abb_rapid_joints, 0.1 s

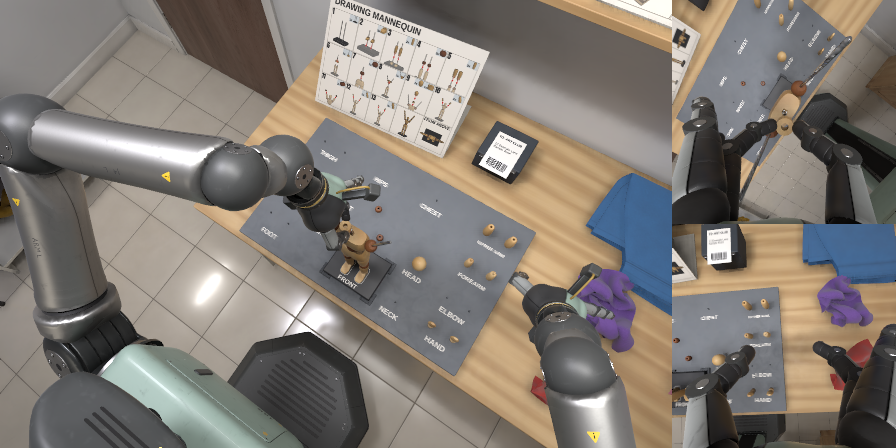R joints 140 62 -126 113 -69 1 -131, 588 -358 265, 51 1 -86, -1 -100 -2, 67, tips 0 -43 145, 23 103 129, 0 42 147, -23 102 130. L joints 139 22 -102 104 -69 39 -150, 473 3 366, 13 -23 -96, -87 -49 0, 16, tips 0 19 144, 23 -85 142, 0 -15 146, -23 -79 144. Torso joints 648. Base. Camera 304 -163 1049, 22 25 -94, 55 -83 -9
T_ROB_R: MoveAbsJ [140.3,62.2,-125.8,113.0,-69.2,1.4,-130.8], vmax, fine, tool0;
T_ROB_R: g_MoveTo 67.3;
T_ROB_R: Set_thumb [0.0,-43.5,145.1];
T_ROB_R: Set_index [23.0,102.5,129.3];
T_ROB_R: Set_middle [0.0,41.5,146.6];
T_ROB_R: Set_ring [-23.0,101.7,130.1];
T_ROB_L: MoveAbsJ [138.9,22.5,-101.7,104.4,-68.7,38.6,-149.7], vmax, fine, tool0;
T_ROB_L: g_MoveTo 16.0;
T_ROB_L: Set_thumb [0.0,18.7,144.5];
T_ROB_L: Set_index [23.0,-85.4,142.3];
T_ROB_L: Set_middle [0.0,-15.1,146.3];
T_ROB_L: Set_ring [-23.0,-79.4,144.0];
Set_torso [648.4];
Set_base [0.0,0.0,0.0];

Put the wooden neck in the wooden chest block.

T_ROB_R: g_MoveTo 67.6;
T_ROB_R: Set_thumb [0.0,-43.1,145.1];
T_ROB_R: Set_index [23.0,102.5,129.4];
T_ROB_R: Set_middle [0.0,41.8,146.6];
T_ROB_R: Set_ring [-23.0,102.8,129.4];
T_ROB_L: MoveAbsJ [139.4,21.9,-102.9,104.3,-67.0,38.4,-149.0], vmax, fine, tool0;
T_ROB_L: g_MoveTo 1.2;
T_ROB_L: Set_thumb [0.0,12.9,142.6];
T_ROB_L: Set_index [23.0,-89.6,139.9];
T_ROB_L: Set_middle [0.0,-7.1,143.3];
T_ROB_L: Set_ring [-23.0,-79.1,144.5];
Set_base [0.2,0.0,0.0];
